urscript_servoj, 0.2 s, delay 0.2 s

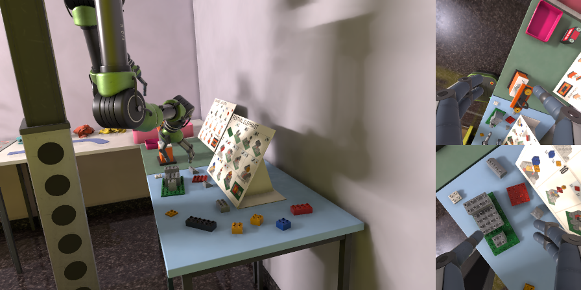R joints -40 -11 99 40 -77 73, 323 70 131, 26 19 -95, 70 -72 5, 83, tips 0 -51 145, 12 50 147, -12 50 146. L joints 66 13 113 35 -102 134, 324 613 363, 0 0 -100, 100 8 0, 84, tips 0 51 146, 12 -50 147, -12 -50 147. Torso joints 830. Base. Camera -111 -1032 492, 47 84 -26, 86 -50 -6
servoj([-0.7037, -0.1958, 1.7291, 0.6909, -1.3380, 1.2803]) # right
rq_move(86) # right
set_thumb([0.000, -0.051, 0.145]) # right
set_index([0.012, 0.050, 0.147]) # right
set_middle([-0.012, 0.050, 0.146]) # right
servoj([1.1508, 0.2321, 1.9702, 0.6165, -1.7742, 2.3303]) # left
rq_move(86) # left
set_thumb([0.000, 0.051, 0.146]) # left
set_index([0.012, -0.050, 0.147]) # left
set_middle([-0.012, -0.050, 0.147]) # left
set_torso([0.830])
set_base([0.000, 0.000, 0.0000])

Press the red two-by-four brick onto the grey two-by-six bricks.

servoj([-0.5084, -0.3212, 1.8914, 0.3450, -1.7250, 0.5686]) # right
set_index([0.012, 0.049, 0.146]) # right
set_middle([-0.012, 0.049, 0.146]) # right
servoj([1.1503, 0.2330, 1.9680, 0.6157, -1.7730, 2.3296]) # left
rq_move(84) # left
set_thumb([0.000, 0.051, 0.145]) # left
set_base([0.000, 0.000, -0.0001])
